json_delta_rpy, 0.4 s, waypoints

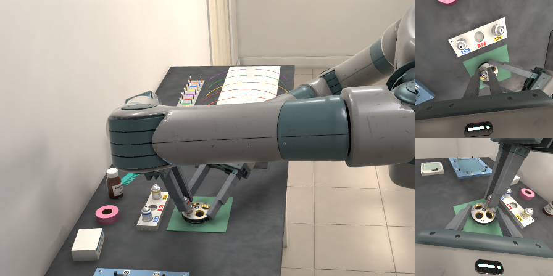R 560 -1 875, 29 80 -53, 94 -34 0, 75. L 584 19 900, -21 -16 -97, 1 -99 16, 22. Base. Camera 85 1085 1650, 33 -83 -45, -94 -34 -7

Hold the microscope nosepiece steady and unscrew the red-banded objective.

{"right": {"position": {"x": -0.1, "y": 0.2, "z": -0.2}, "rotation": {"roll": -0.4, "pitch": -0.1, "yaw": 0.5}, "grip": 0.53}, "left": {"position": {"x": 0.7, "y": 0.1, "z": 1.9}, "rotation": {"roll": 15.1, "pitch": 2.0, "yaw": 59.4}, "grip": 0.12}, "base": {"forward": 0.3, "left": -0.6, "turn_left": 0.0}}
